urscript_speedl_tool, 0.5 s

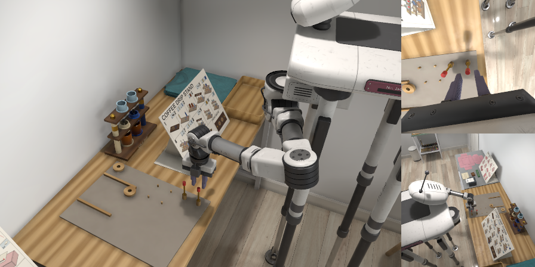R 9 999 921, 0 100 1, 92 0 -38, 29. Base. Camera 1126, 1 64 77, 100 -1 0

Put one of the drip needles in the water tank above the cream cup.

speedl(in_tool([-0.001, -0.001, 0.029, 0.00, 0.00, 0.00]), a=5)
rq_move(189)
set_base([0.000, 0.000, 0.000])
